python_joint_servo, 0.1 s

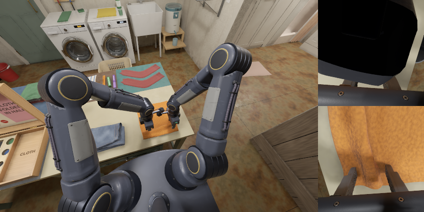R joints 5 40 4 125 -52 29 -43, 348 -200 840, -7 0 -100, 100 0 -7, 54. L joints -28 53 12 108 -42 40 -15, 354 -43 876, 0 0 -100, -100 0 0, 36. Torso joints 554. Base. Head -16 56. Camera 42 -21 1556, 54 -16 -83, -28 -96 0
right.servo_j([0.096, 0.693, 0.064, 2.173, -0.911, 0.507, -0.753])
right.gripper.move(0.054)
left.servo_j([-0.489, 0.928, 0.214, 1.891, -0.739, 0.702, -0.270])
left.gripper.move(0.036)
torso.move(0.554)
base.move(0.000, 0.000, 0.000)
head.move(-0.282, 0.971)

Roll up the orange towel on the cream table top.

right.servo_j([0.094, 0.693, 0.059, 2.180, -0.917, 0.500, -0.748])
right.gripper.move(0.052)
